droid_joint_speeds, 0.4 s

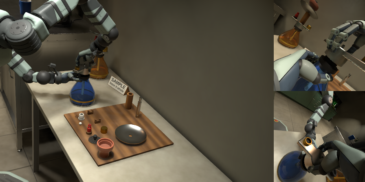R joints 124 8 -29 95 -65 -27 -76, 466 -239 192, 1 0 -100, 9 100 0, 50, tips 12 6 105, 20 68 105, 5 70 106, -9 36 47. L joints 57 -6 53 57 -49 16 -13, 477 -238 125, -1 -100 1, -100 1 -1, 46, tips 16 -4 104, 18 -61 105, 4 -64 105, -10 -72 102. Torso joints 726. Base. Camera -751 -937 834, 84 28 -46, 39 -91 15

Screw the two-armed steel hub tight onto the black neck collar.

[-0.05, 0.01, 0.01, -0.02, 0.01, 0.03, -0.02, 0.56, 0.000, 0.000, 0.000, 0.000, 0.000, 0.000, 0.000, 0.000, 0.000, 0.000, 0.000, 0.000, 0.00, 0.00, 0.00, 0.00, 0.00, 0.00, 0.00, 0.62, 0.000, 0.000, 0.000, 0.000, 0.000, 0.000, 0.000, 0.000, 0.000, 0.000, 0.000, 0.000, 0.000, 0.000, 0.000, 0.000]
